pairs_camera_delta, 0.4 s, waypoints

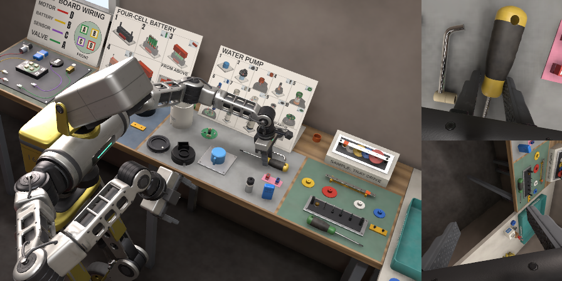R -75 163 1359, 48 38 79, 44 -88 16, 90. L 217 74 2001, 9 77 64, -46 60 -66, 30. Base. Camera 1381, 11 -74 -67

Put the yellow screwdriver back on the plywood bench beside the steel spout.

R: position x=+0 y=+0 z=+0 | L: position x=-3 y=-21 z=-18 rotation rx=+0.0 ry=-0.1 rz=+0.1 grip=+14 | base forward=+0 left=+0 turn_left=+0.0
